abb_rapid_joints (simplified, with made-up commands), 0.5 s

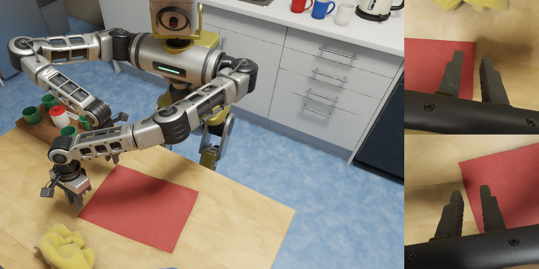R joints 106 36 -116 124 -88 70 -96, 340 -116 872, 0 0 -100, 0 100 0, 22. L joints 91 -16 -104 45 -87 75 -126, 527 -117 872, 17 -2 -99, -14 -99 0, 22. Torso joints 366. Base. Camera 832 422 1691, -64 -27 -72, -40 92 1
T_ROB_R: MoveAbsJ [105.9,36.1,-115.5,123.8,-87.8,69.8,-95.5], v10, fine, tool0;
T_ROB_R: g_MoveTo 21.9;
T_ROB_L: MoveAbsJ [91.2,-15.7,-104.1,45.2,-87.0,74.9,-126.3], v10, fine, tool0;
T_ROB_L: g_MoveTo 22.2;
Set_torso [365.6];
Set_base [0.0,0.0,0.0];

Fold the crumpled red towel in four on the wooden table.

T_ROB_R: MoveAbsJ [107.1,36.3,-114.8,123.9,-86.2,70.6,-95.9], v20, fine, tool0;
T_ROB_L: MoveAbsJ [92.5,-15.6,-104.1,45.4,-85.9,75.5,-126.4], v20, fine, tool0;
Set_torso [346.2];
Set_base [-0.2,0.0,0.0];
